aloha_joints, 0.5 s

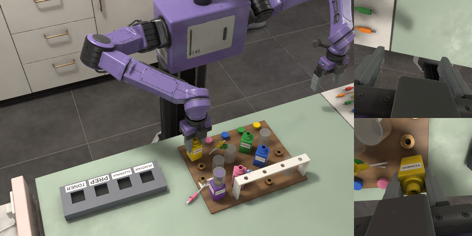R joints 130 50 47 111 -45 -86 70, 474 -229 944, 0 0 -100, 7 -100 0, 39. L joints 152 69 31 117 -42 -101 67, 433 339 981, 0 0 -100, 0 -100 0, 94. Torso joints 711. Base. Camera 1214 -629 1971, -62 28 -73, 41 91 0
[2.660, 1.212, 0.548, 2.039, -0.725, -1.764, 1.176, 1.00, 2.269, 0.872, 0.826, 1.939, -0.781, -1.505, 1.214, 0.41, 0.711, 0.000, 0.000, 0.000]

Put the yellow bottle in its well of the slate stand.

[2.660, 1.213, 0.548, 2.039, -0.725, -1.764, 1.176, 1.00, 2.405, 1.128, 0.763, 1.881, -0.735, -1.745, 1.102, 0.00, 0.710, 0.000, 0.000, -0.001]
